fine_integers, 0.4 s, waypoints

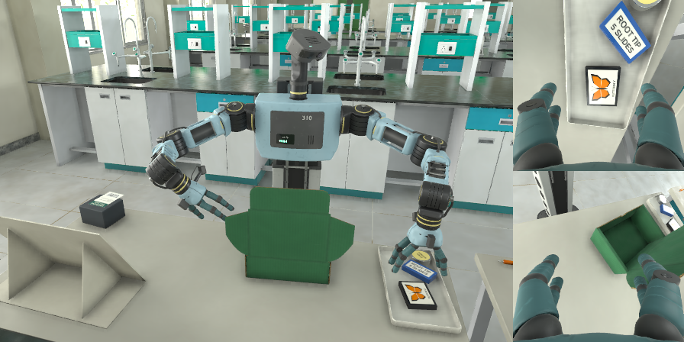R 479 -233 185, -32 57 -76, 57 76 33, 109, tips 19 -62 132, 19 62 131, -19 62 131, -19 -63 131. L 562 362 100, 0 -3 -100, -7 100 -3, 112, tips 19 67 131, 19 -66 131, -19 -66 131, -19 66 131. Base. Camera 1485 40 771, -91 -13 -40, -14 99 -1
47894,-23321,18464,-6714,-24711,-6732,10865,1858,-6239,13173,1857,6246,13147,-1857,6241,13141,-1857,-6261,13105,56237,36164,9956,-1063,31375,-536,11170,1866,6653,13147,1857,-6558,13106,-1857,-6561,13108,-1857,6595,13139,0,0,0

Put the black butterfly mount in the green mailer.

47898,-23321,18466,-6713,-24712,-6734,9152,1858,-5409,13135,1857,5313,13119,-1857,5309,13113,-1857,-5234,13083,56546,36292,9187,-1063,31379,-537,9261,1866,5453,13147,1857,-5358,13106,-1857,-5361,13108,-1857,5395,13139,-5,-25,-1
